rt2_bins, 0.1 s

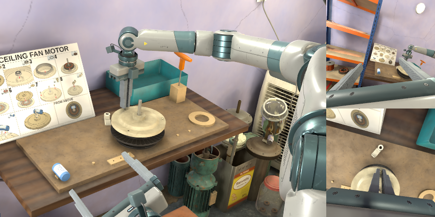R 706 -451 118, 0 0 -100, -45 -89 0, 8. L 502 202 307, 77 -63 -8, -55 -72 43, 128. Base. Camera 190 914 920, 23 -85 -48, -95 -31 10

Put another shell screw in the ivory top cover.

0 128 128 126 128 128 127 255 128 128 128 128 128 128 0 128 128 128
